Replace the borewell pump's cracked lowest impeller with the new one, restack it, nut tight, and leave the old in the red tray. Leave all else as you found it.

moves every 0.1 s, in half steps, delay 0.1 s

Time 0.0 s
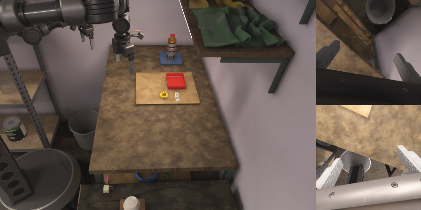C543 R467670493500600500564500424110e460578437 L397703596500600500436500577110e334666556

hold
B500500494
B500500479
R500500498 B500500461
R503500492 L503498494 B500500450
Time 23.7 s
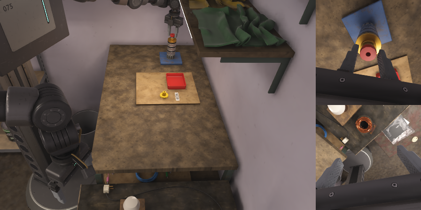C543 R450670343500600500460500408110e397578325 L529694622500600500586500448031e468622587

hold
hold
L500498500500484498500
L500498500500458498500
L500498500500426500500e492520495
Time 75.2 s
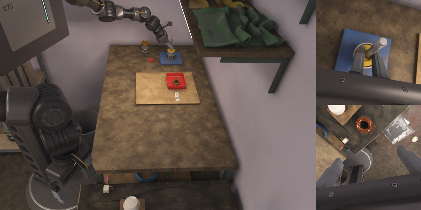C543 R450670343500600500460500408110e397578325 L530717622562578505508500400015e431648596

hold
hold
hold
L498500500500498502540
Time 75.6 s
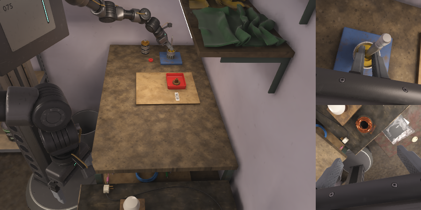C543 R450670343500600500460500408110e397578325 L530718622562578505508500400015e431648595

L498500500500498502540
L498500500500500500540
L498496500500500500540
L490488499500500500538
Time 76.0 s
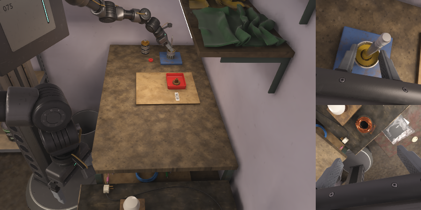C543 R450670343500600500460500408110e397578325 L530718622562579505509500400058e431648595

L480476498
L462458498e448500519
L446442498500498498500e429498523
L427440506500494496500e409502521
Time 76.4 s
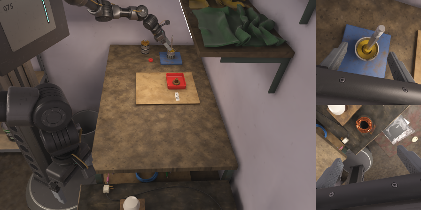C543 R450670343500600500460500408110e397578325 L523711622562578506509500400082e421648599

L410450515501488494500e396506513
L399468525499482494500e388514498
L390482533501478492500
L390494537501474488500
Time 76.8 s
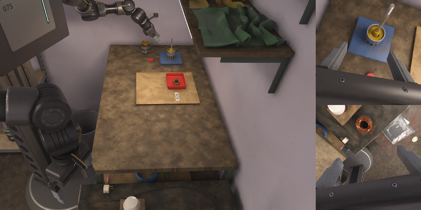C543 R450670343500600500460500408110e397578325 L503703626564575513520500402082e399650599

L390504537503474486500
L392522533505474486500e394536440
L401540528506474485500e409544426
L419558524506478485500e432548422
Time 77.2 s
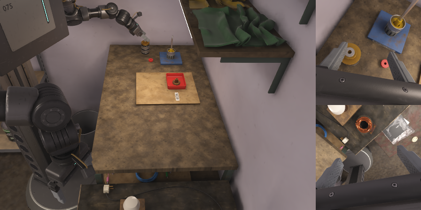C543 R450670343500600500460500408110e397578325 L484705632567570525536500407082e382654593

L442566520507482487500
L474572515505488492500
L499570512
L511558509
